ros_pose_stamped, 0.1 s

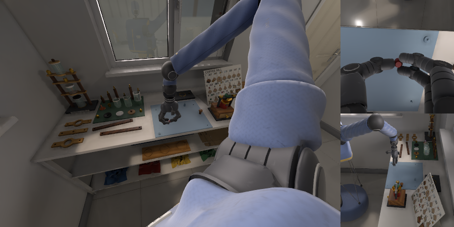R 543 -413 63, 1 2 -100, 49 87 2, 5, tips 0 -16 158, 15 12 159, -15 11 159. Base. Camera 118 -62 627, 57 -48 -66, -65 -76 0
pose: {position: {x: 0.5427, y: -0.4135, z: 0.0625}, orientation: {x: 0.251, y: 0.968, z: 0.008, w: 0.001}}
gripper: {position: 0.0050}
thumb: {thumb_x: 0.0000, thumb_y: -0.0160, thumb_z: 0.1578}
index: {index_x: 0.0152, index_y: 0.0124, index_z: 0.1595}
middle: {middle_x: -0.0152, middle_y: 0.0106, middle_z: 0.1594}
base: {forward: 0.0000, left: 0.0000, turn_left: 0.000}

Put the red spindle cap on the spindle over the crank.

pose: {position: {x: 0.5270, y: -0.4586, z: 0.0810}, orientation: {x: 0.174, y: 0.985, z: 0.005, w: -0.002}}
gripper: {position: 0.0000}
thumb: {thumb_x: 0.0000, thumb_y: -0.0126, thumb_z: 0.1561}
index: {index_x: 0.0152, index_y: 0.0082, index_z: 0.1576}
middle: {middle_x: -0.0152, middle_y: 0.0084, middle_z: 0.1585}
